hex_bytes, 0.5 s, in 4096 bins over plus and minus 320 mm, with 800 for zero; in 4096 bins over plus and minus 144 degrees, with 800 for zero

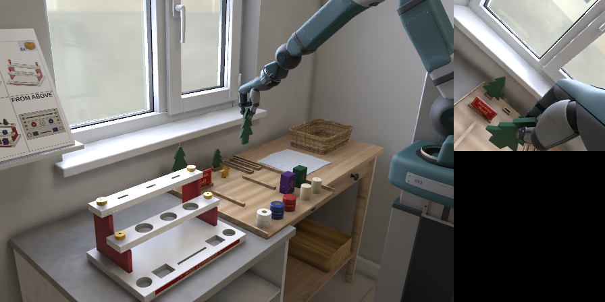R 78 337 1242, -5 100 3, -74 -6 67, 0, tips 15 38 124, 16 55 126, 6 45 63. Base. Camera 1439, 1 35 94, 100 -3 0

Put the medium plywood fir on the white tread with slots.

800800800800800800FFF800800800800800800800800800AB8800800
